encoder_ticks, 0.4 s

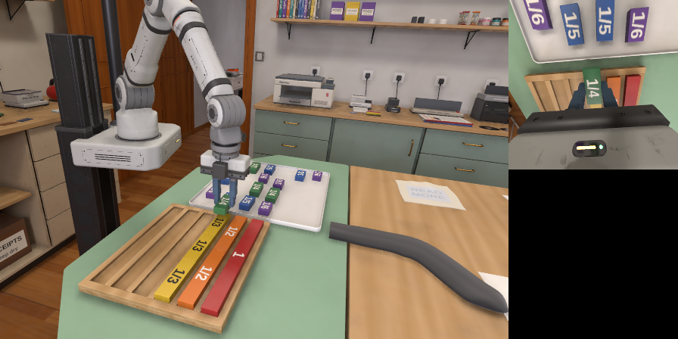R joints 47 40 97 1 43 55, 448 -408 928, 0 1 -100, 98 -21 0, 29. Torso joints 544. Base. Camera 547 -1098 1295, -4 93 -37, 100 6 6
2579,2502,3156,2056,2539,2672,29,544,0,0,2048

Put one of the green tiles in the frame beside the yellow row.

2638,2496,3185,2043,2517,2628,19,544,0,0,2048
